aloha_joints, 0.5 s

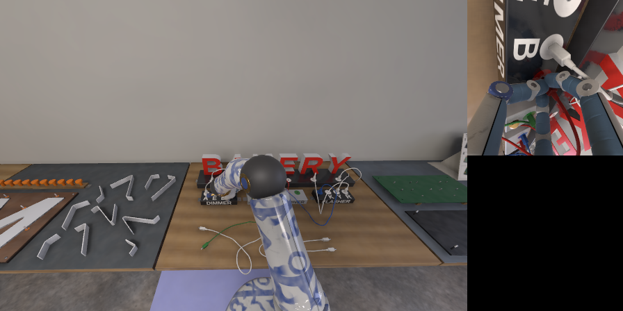R joints -20 36 7 107 -75 30 109, 611 150 56, 58 -19 -79, 75 -26 61, 1, tips 0 -3 140, 10 2 145, -12 2 145. Torso joints 522. Base. Camera 27 149 715, 82 -2 -58, -2 -100 0
[-0.356, 0.621, 0.122, 1.862, -1.316, 0.522, 1.907, 0.01, 0.000, -0.003, 0.140, 0.010, 0.002, 0.145, -0.012, 0.002, 0.145, 0.522, 0.000, 0.000, 0.000]

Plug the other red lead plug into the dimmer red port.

[-0.107, 0.653, 0.369, 1.672, -0.854, 0.683, 1.329, 0.18, 0.000, -0.019, 0.147, 0.018, 0.012, 0.147, -0.016, 0.010, 0.146, 0.522, 0.000, 0.000, 0.000]
